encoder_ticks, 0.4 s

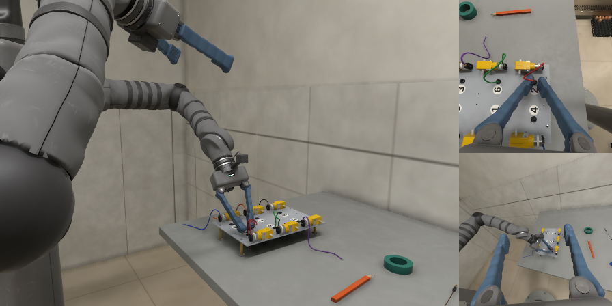R joints 63 46 -20 142 -126 90 14, 424 -82 478, 56 75 -35, 75 -64 -17, 124. L joints 90 43 -115 110 -117 36 -5, 537 67 67, 28 -52 -81, -93 -35 -10, 8. Camera 441 -742 402, 6 98 -17, 100 -7 0
2764,2577,1820,3662,609,3074,2212,124,3076,2532,738,3300,714,2460,1995,8

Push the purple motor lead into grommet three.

2765,2577,1820,3662,609,3074,2212,124,3080,2543,737,3310,714,2461,1992,18
